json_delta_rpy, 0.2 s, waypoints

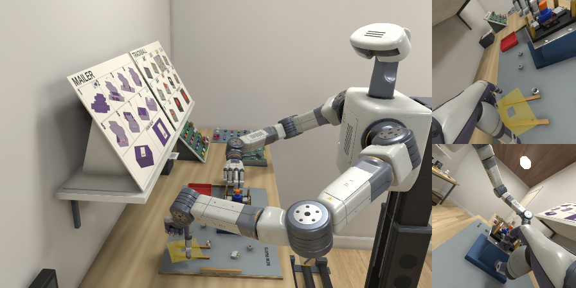R 468 -66 935, -1 59 -81, -4 81 59, 28, tips 15 25 124, 24 68 125, 6 69 125, -10 40 66, -22 39 59. L 626 203 897, 0 0 -100, -38 92 0, 72, tips 15 12 123, 15 -105 124, 6 -44 75, -10 -40 66, -21 -39 60. Base. Camera 471 1118 1579, 6 -93 -36, -100 -8 2

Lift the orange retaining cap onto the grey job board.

{"right": {"position": {"x": 0.1, "y": -1.6, "z": -11.8}, "rotation": {"roll": -1.4, "pitch": 0.6, "yaw": -0.1}, "grip": 0.14, "thumb": {"thumb_x": 0.1, "thumb_y": -0.7, "thumb_z": 0.1}, "index": {"index_x": 0.0, "index_y": -0.1, "index_z": 0.0}, "middle": {"middle_x": -0.4, "middle_y": -12.2, "middle_z": -2.9}, "ring": {"ring_x": 0.0, "ring_y": 0.0, "ring_z": 0.1}, "little": {"little_x": 0.2, "little_y": 0.0, "little_z": 0.0}}, "left": {"position": {"x": -1.1, "y": -2.9, "z": 7.8}, "rotation": {"roll": 0.0, "pitch": 0.1, "yaw": 0.0}, "grip": 0.53, "thumb": {"thumb_x": 0.0, "thumb_y": -12.6, "thumb_z": 1.7}, "index": {"index_x": 0.0, "index_y": 17.3, "index_z": 1.8}, "middle": {"middle_x": -0.1, "middle_y": 0.2, "middle_z": -0.4}, "ring": {"ring_x": 0.0, "ring_y": 0.0, "ring_z": -0.3}, "little": {"little_x": 0.3, "little_y": 0.0, "little_z": 0.0}}, "base": {"forward": 0.0, "left": 0.3, "turn_left": 0.0}}
